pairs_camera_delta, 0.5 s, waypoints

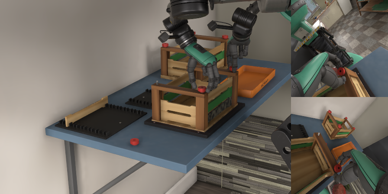R 313 -108 1731, 3 94 35, 2 -35 94, 36, tips 15 21 124, 24 72 125, 6 72 126, -10 40 66, -22 39 60. L 179 -33 1534, 3 94 35, -83 -17 53, 36, tips 15 -21 124, 23 -72 125, 6 -72 125, -10 -40 66, -21 -39 59. Base. Camera 667, -3 -94 -35

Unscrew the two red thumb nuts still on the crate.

R: position x=+1 y=+0 z=+1 rotation rx=-0.3 ry=-0.7 rz=-0.5 grip=-29 thumb thumb_x=+0 thumb_y=+7 thumb_z=+0 index index_x=+0 index_y=-12 index_z=+0 middle middle_x=+1 middle_y=-9 middle_z=+0 ring ring_x=+0 ring_y=+0 ring_z=+0 little little_x=+0 little_y=+0 little_z=+0 | L: position x=+0 y=+1 z=+0 rotation rx=-0.1 ry=-0.8 rz=-0.2 grip=-13 thumb thumb_x=+1 thumb_y=-10 thumb_z=-1 index index_x=+0 index_y=+7 index_z=+0 middle middle_x=+0 middle_y=+6 middle_z=+0 ring ring_x=+0 ring_y=+0 ring_z=-1 little little_x=+0 little_y=+0 little_z=+0 | base forward=+0 left=+0 turn_left=+0.0
